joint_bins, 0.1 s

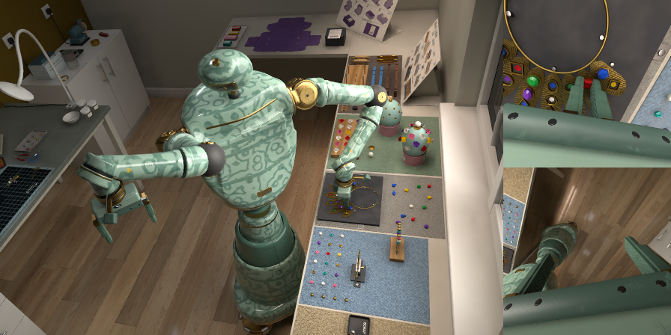R joints 118 -14 68 91 -1 154 27, 362 -448 585, 0 0 -100, 0 -100 0, 110. L joints 25 72 -83 125 50 -70 138, 198 322 31, 2 3 -100, 75 -66 0, 12. Torso joints 407. Base. Camera 1184 -343 1397, -70 21 -68, 43 89 -16

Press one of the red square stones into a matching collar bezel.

128 128 128 128 128 128 128 255 128 128 128 128 128 128 128 52 128 128 128 128
